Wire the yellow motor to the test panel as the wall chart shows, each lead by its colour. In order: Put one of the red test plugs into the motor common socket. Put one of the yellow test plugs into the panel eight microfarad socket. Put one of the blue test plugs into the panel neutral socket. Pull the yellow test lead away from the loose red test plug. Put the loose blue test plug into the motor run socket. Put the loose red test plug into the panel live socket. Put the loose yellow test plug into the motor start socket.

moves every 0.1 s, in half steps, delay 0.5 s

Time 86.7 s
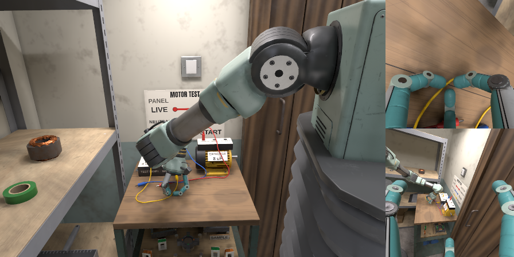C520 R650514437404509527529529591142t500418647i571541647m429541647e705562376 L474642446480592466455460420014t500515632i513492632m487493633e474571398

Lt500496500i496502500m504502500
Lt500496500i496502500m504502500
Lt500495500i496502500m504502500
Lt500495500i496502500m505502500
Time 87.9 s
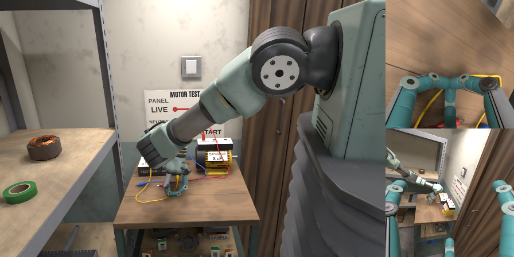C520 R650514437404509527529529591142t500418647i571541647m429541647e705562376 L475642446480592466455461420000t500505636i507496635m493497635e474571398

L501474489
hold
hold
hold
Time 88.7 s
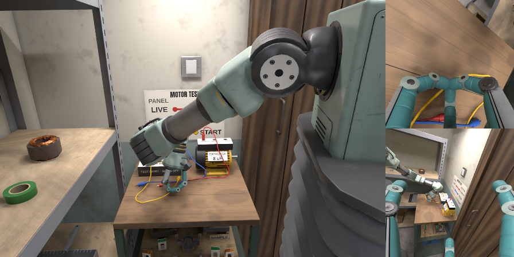C520 R650514437404509527529529591142t500418647i571541647m429541647e705562376 L474636444480592466455461420000t500505635i507497634m493497635e470568397

L502468486
L507452475
L513444464
L530446450500502500500
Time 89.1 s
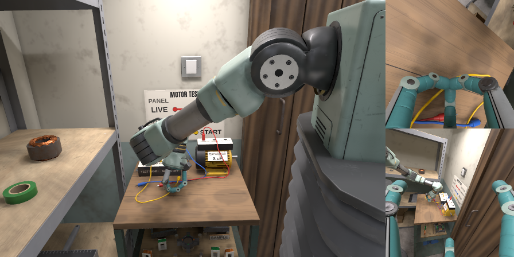C520 R650514437404509527529529591142t500418647i571541647m429541647e705562376 L474636444480592466455460420000t500505635i507497634m493497635e470568397

L547452438500504500500
L567470437500508500500e479478483
L584488440500510500500e497500492
L595508454498514499500e518526504
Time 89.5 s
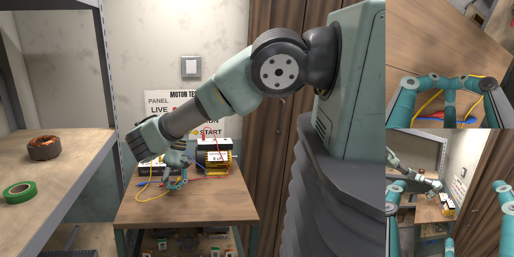C520 R650514437404509527529529591142t500418647i571541647m429541647e705562376 L475631442480592466455461420000t500505635i507497634m493497635e466564395

L600522465499514497500e535542514
L600536481499516497500
L595544490500514500500
L585548498500514500500
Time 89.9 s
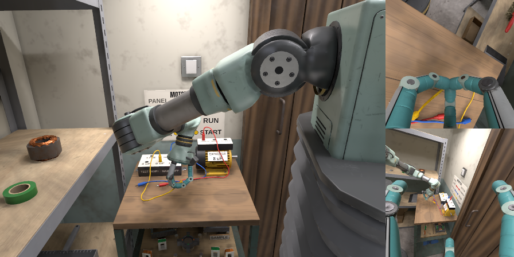C520 R650513437404509527529529591142t500418647i571541647m429541647e705562376 L482626434479592467453461421000t500505635i507497634m493497635e461558393

L572548501500512500500
L556546504
L539542505500506500500e549548503
L523530502
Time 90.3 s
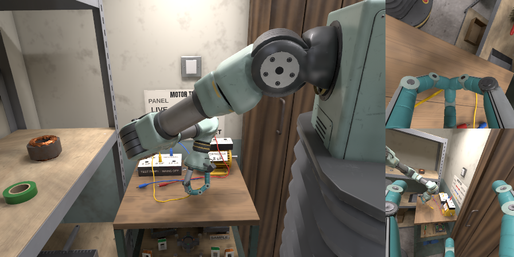C520 R650514437404509527529529591142t500418647i571541647m429541647e705562376 L498630429477592468446461426000t500505635i507497634m493497635e467565394

hold
L503506499502502501500
L501500498
hold
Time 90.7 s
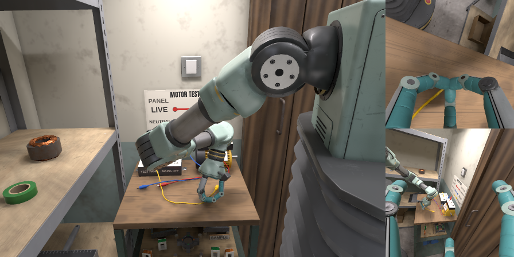C520 R650514437404509527529529591142t500418647i571541647m429541647e705562376 L507637429475592469442461428000t500505635i507497634m493497635e473571396

hold
L501502498
L500506500t500492492i488507489m512506489
Lt500502496i498501495m502500495
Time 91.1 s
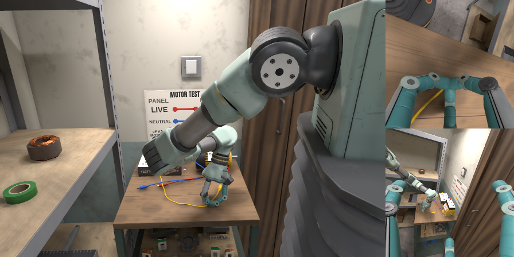C520 R650514437404509527529529591142t500418647i571541647m429541647e705562376 L509640429474592470442460429000t500505635i507497634m493497635e477576396

L500498500t500509498i505496498m495496498
L504480502t500510499i507495499m494495499
L505460504t500507500m494495500
L504444511i503498501m497498501
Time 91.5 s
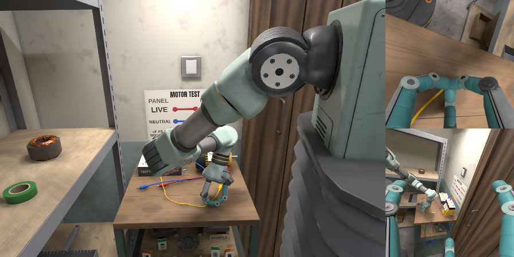C520 R650514437404509527529529591142t500418647i571541647m429541647e705562376 L509641429474592470441461429000t500505635i507497634m493497635e477576396

L499436517e474444545
L481428526501506498500
L461424537501514498500
L431426547502532496500t500499500
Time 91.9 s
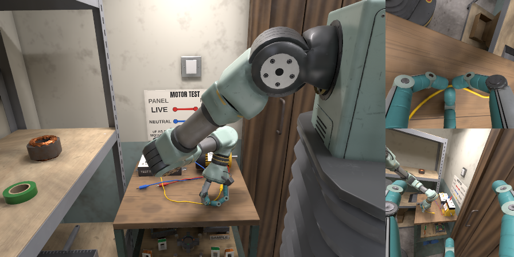C520 R650514437404509527529529591142t500418647i571541647m429541647e705562376 L510640430474592470441461429011t500514633i511493632m489494632e477576396

L407434556502548496500e457442502
L388448560504560497500
L379460560503568499500
L375474558502570501500
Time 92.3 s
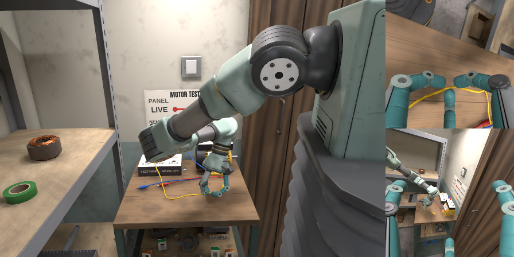C520 R650514437404509527529529591142t500418647i571541647m429541647e705562376 L508630434474592471439461430015t500516632i513492633m487492633e472566402

L374486556501572503500e479502459
L373500553499572506500e486512458
L373512549498570508500
L383528542498564510500
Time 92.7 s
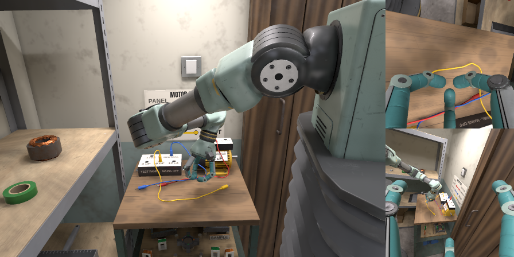C520 R650514437404509527529529591142t500418647i571541647m429541647e705562376 L495622442470593479425463445014t500515632i513492633m487492633e467560402

L394540536498556510500
L417550525498540508500
L440552516
L465538508
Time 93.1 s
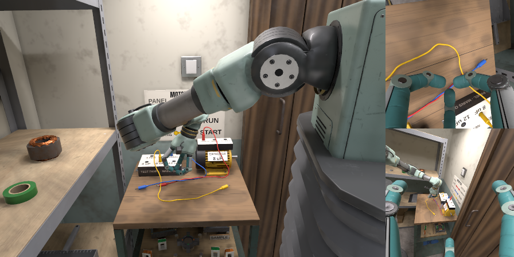C520 R650514437404509527529529591142t500418647i571541647m429541647e705562376 L474620453463593493410462480014t500515632i513492633m487492633e462559395

L484522501
hold
hold
hold
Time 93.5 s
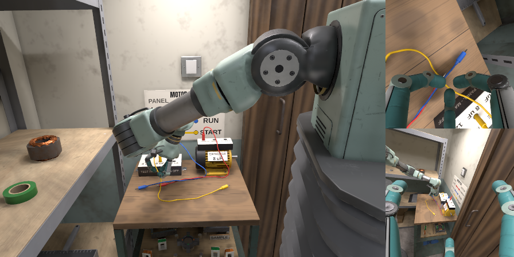C520 R650514437404509527529529591142t500418647i571541647m429541647e705562376 L459627458458591501409458503014t500515632i513492633m487492633e462560391

hold
L491518500500492500500
L479540503500484500500
L467558504500478500500
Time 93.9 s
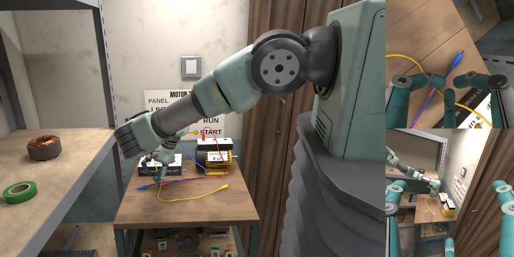C520 R650514437404509527529529591142t500418647i571541647m429541647e705562376 L457630459458591502409458504014t500515632i513492633m487492633e462561391

L465562504500480500500
L473550501
L485534499
Lm500500499
L499506497
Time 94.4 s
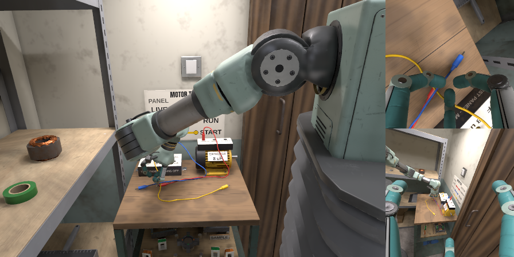C520 R650513437404509527529529591142t500418647i571541647m429541647e705562376 L456632459458591501409458502014t500515632i513492633m487492633e464563392

hold
Lt500497501i496502500m504502500
Lt500496501i496503500
Lt500496501i495503500m504502500
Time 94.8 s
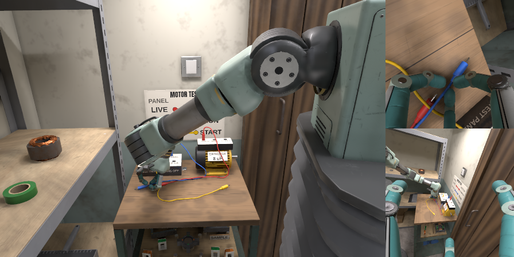C520 R650514437404509527529529591142t500418647i571541647m429541647e705562376 L451642460458591497409458494014t500515632i513492633m487492633e468567394

L501502498t500496501i495503500m504503500
Lt500496501i495503500m504503500
Lt500496501i495503500m505503500
Lt500495500i495503499m505503499
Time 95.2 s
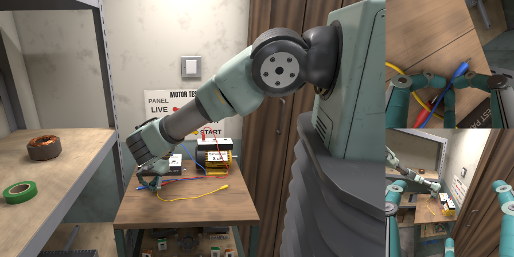C520 R650514437404509527529529591142t500418647i571541647m429541647e705562376 L451642460458591497409458494010t500512632i512493633m488493633e468567394

Lt500495500i494503499m506503499
Lt500494499i494504498m506503498
Lm507504498
L499502497t500495496i493504494m507504494
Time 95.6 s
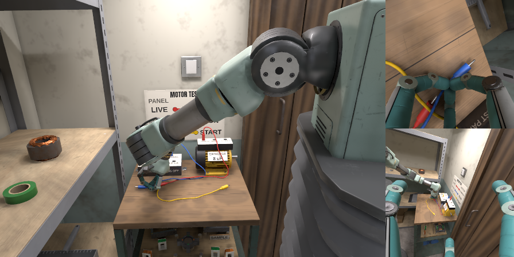C520 R650514437404509527529529591142t500418647i571541647m429541647e705562376 L451642460458591497409458494001t500507632i507496633m492495633e468567394

L500498496t500487489i483510484m517510484
L500492496t500479482i474515471m525515472
L500480496t500475475i469517460m530517461
L499466497
